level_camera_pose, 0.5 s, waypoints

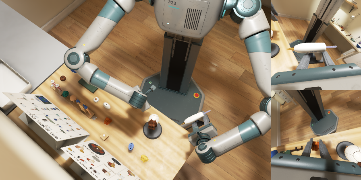R -2 1273 635, 8 87 48, 49 39 -78, 29. L 286 1230 497, 9 52 85, 78 -56 27, 47. Base. Camera 1423, -3 88 47, 100 3 0
R500818409508587548549539422029 L571808374509552585578444527047 B500500500

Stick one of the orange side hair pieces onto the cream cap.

R532812386481595525495524403021 L590807368509552585578444526046
